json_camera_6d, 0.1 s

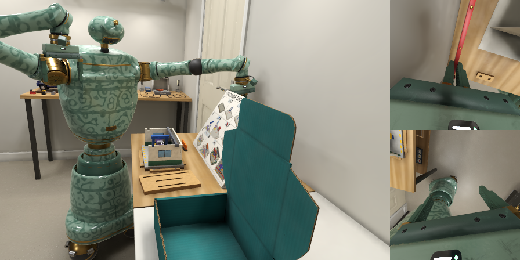R -493 -194 927, -7 95 29, -71 16 -68, 110. L 242 -111 1227, 13 94 33, -96 20 -20, 7. Base. Camera 410, 6 -96 -29
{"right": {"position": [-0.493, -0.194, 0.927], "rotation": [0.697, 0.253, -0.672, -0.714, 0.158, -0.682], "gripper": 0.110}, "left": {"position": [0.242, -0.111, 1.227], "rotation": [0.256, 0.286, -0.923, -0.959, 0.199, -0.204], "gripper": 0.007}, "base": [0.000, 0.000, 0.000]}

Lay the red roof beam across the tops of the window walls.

{"right": {"position": [-0.493, -0.194, 0.927], "rotation": [0.697, 0.251, -0.672, -0.714, 0.159, -0.682], "gripper": 0.110}, "left": {"position": [0.232, -0.161, 1.206], "rotation": [0.256, 0.291, -0.922, -0.961, 0.181, -0.209], "gripper": 0.006}, "base": [0.000, 0.000, 0.000]}
